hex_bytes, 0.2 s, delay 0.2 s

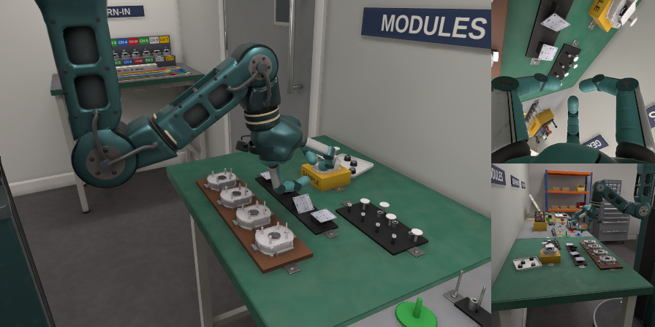R 131 301 621, 70 66 26, 59 -75 31, 29, tips 0 -29 137, 17 10 137, -17 10 137. Base. Camera 429, -1 42 91, 100 2 0

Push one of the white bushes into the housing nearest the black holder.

77D8708A18A16D2BF5E1E80082F8057F47FB801800800800800800800
